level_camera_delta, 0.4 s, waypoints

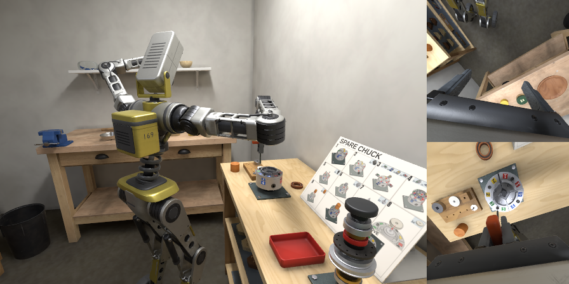R 203 320 942, -3 100 -1, 0 -1 -100, 15. L -319 98 1386, 0 100 0, -78 0 62, 110. Base. Camera 509, -1 28 96, 100 3 0

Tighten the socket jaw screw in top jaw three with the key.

R500499500500475500485 L500500500 B500500500
